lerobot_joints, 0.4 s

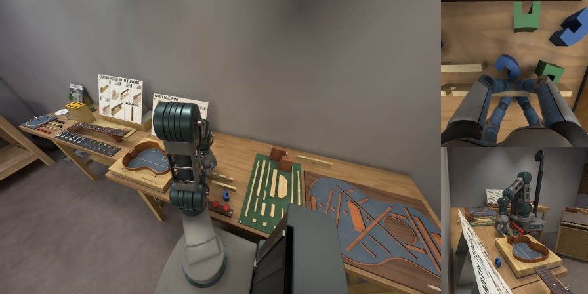R joints 52 24 0 141 0 39 -31, 224 -366 27, 0 0 -100, 71 -71 0, 15, tips 0 -17 156, 17 0 157, 0 17 157, -17 0 157. Torso joints 576. Base. Head -69 43. Camera -31 85 694, 26 -68 -68, -94 -35 0
{"j1.pos": 51.5, "j2.pos": 23.9, "j3.pos": 0.2, "j4.pos": 141.3, "j5.pos": 0.2, "j6.pos": 38.6, "j7.pos": -30.5, "grip.pos": 9, "thumb_x.pos": 0.0, "thumb_y.pos": -16.9, "thumb_z.pos": 156.2, "index_x.pos": 17.3, "index_y.pos": 0.0, "index_z.pos": 156.5, "middle_x.pos": 0.0, "middle_y.pos": 16.9, "middle_z.pos": 156.6, "ring_x.pos": -17.1, "ring_y.pos": 0.0, "ring_z.pos": 157.0, "t1.pos": 576.4, "forward.pos": 0.0, "left.pos": 0.0, "turn_left.pos": 0.0, "pan.pos": -69.3, "tilt.pos": 43.1}

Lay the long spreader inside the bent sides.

{"j1.pos": 51.3, "j2.pos": 24.0, "j3.pos": -4.2, "j4.pos": 139.6, "j5.pos": 0.2, "j6.pos": 44.6, "j7.pos": -30.5, "grip.pos": 0, "thumb_x.pos": 0.0, "thumb_y.pos": 6.4, "thumb_z.pos": 141.5, "index_x.pos": -16.6, "index_y.pos": 0.0, "index_z.pos": 131.4, "middle_x.pos": 0.0, "middle_y.pos": -20.1, "middle_z.pos": 130.6, "ring_x.pos": 19.3, "ring_y.pos": 0.0, "ring_z.pos": 130.7, "t1.pos": 576.5, "forward.pos": 0.0, "left.pos": 0.0, "turn_left.pos": 0.0, "pan.pos": -69.2, "tilt.pos": 43.1}
